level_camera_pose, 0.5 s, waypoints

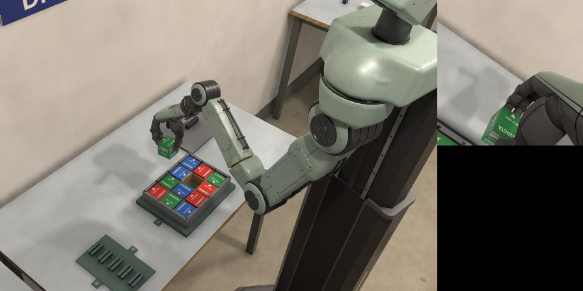R -74 1054 1115, 1 99 -11, -83 7 56, 45, tips 19 23 149, 31 87 150, 8 87 150, -13 51 68. Base. Camera 1189, 6 69 73, 100 -9 0
R482764529501599489417507556045t500500500i500500500m500500500r500500500 B500500500

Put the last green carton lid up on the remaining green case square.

R501766511503599484418512557030t501512498i499495499m500496499
